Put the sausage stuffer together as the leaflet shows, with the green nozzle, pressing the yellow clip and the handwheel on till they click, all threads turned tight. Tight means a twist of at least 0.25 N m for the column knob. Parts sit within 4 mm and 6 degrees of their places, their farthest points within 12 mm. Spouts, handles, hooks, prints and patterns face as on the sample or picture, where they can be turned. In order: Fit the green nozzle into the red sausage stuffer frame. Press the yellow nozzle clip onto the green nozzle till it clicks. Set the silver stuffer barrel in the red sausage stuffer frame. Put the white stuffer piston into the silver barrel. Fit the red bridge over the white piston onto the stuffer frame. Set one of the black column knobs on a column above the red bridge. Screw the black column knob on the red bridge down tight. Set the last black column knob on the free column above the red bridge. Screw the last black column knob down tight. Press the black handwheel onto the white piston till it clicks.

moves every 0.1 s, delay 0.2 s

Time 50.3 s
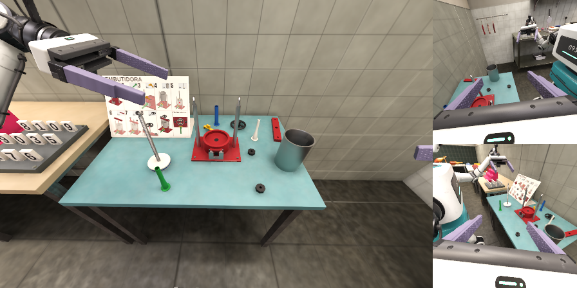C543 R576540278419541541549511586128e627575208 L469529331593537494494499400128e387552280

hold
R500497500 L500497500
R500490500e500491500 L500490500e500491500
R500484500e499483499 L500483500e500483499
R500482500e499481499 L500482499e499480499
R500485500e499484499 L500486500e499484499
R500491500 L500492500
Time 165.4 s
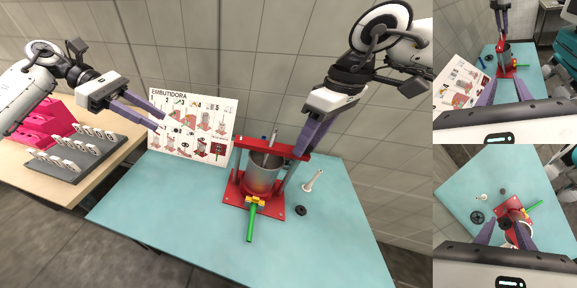C543 R563571323500600501414500449054e618521275 L461558338581557491489500401045e384549278

R501500500500500500490
R501500500500512500490
R501500500500533500490
R501500500500547500500
R501500500500551500500
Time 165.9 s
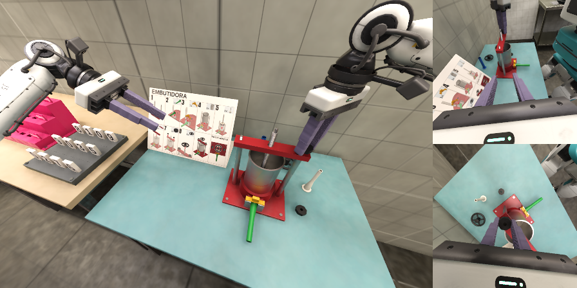C543 R563571322500600500407500462034e618522275 L461558338581557491489500401045e384549278

R501500500500551500500e500494498
R501500500500551500500
R501500500500551501500
R501500500500551501500
R501500500500551501500e500494498
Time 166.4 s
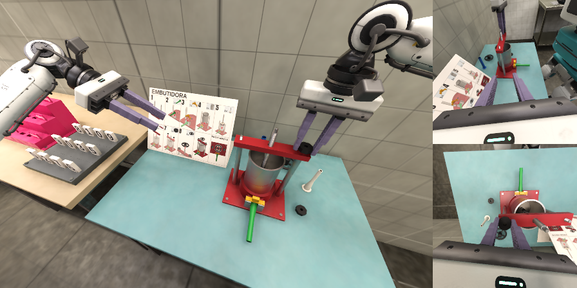C543 R563571322500600500411500546034e618519274 L461558338581557491489500401045e384549278

R501500500500552501500
R501500500500552501500
R501500500500551501500
R501500500500551501500e500494497
R501500500500552501500
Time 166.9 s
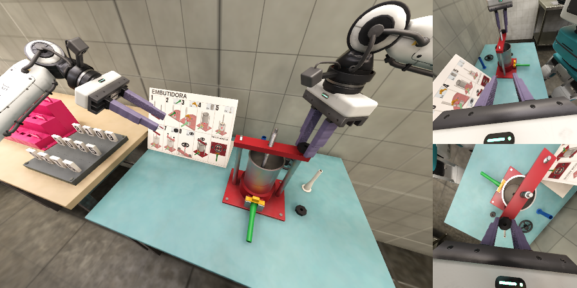C543 R563571322501600500499500600034e618517274 L461558338581557491489500401045e384549278

R501500500500552501500
R501500500500551501500
R501500500500551501500
R501500500500551501500e501493496
R501500500500552501500
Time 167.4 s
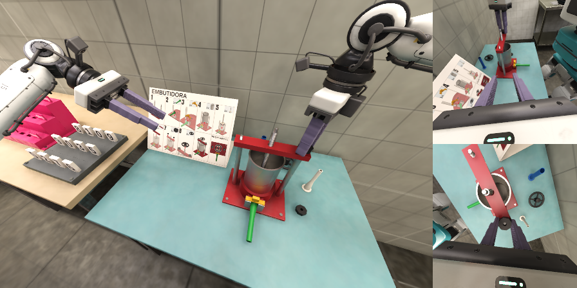C543 R563571322500600499582500557034e618515273 L461558338581557491489500401045e384548278

R501500500500552501500
R501500500500551501500
R501500500500551500500
R501500500500551500500e500494497
R500500500500551500500
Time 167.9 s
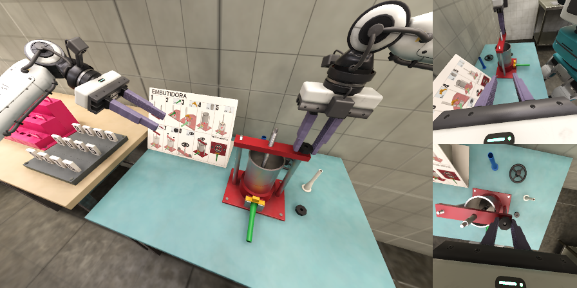C543 R563571322500600500593500463034e618512272 L461558338581557491489500401045e384549278

R500500500500552500500
R500500500500551500500e499491496
R501500500500551500500
R501501500500551500500
R501500500500539500500
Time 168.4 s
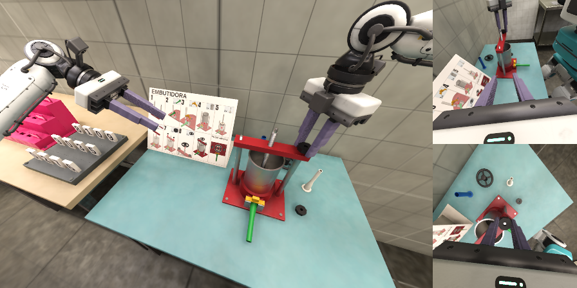C543 R563571322500600500520500402034e617509270 L461558338581557491489500401045e384549278

R500500500500518500500
hold
hold
R500500500500500500520
hold
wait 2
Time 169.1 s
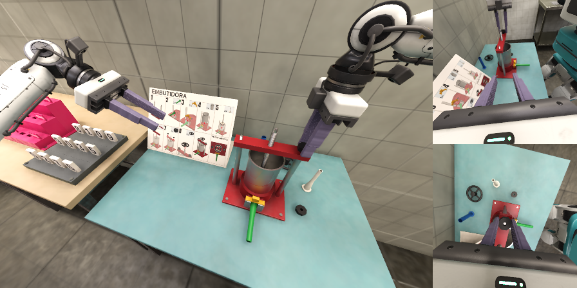C543 R563571322500600500475500403034e617507270 L461558338581557491489500401045e384549278

hold
hold
R500500500500497500500
R500500500500478500500
R501500500500459500500
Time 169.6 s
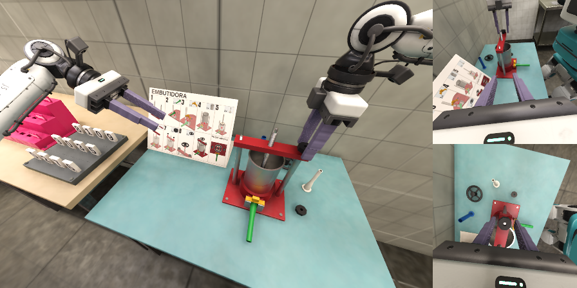C543 R563571322500600500476500403054e617507270 L461558338581557491489500401045e384549278

R501501500500451500500
R500500500500449500500e501504501
R499500500500449500500
R499500500501449500500
R500500500501449500500
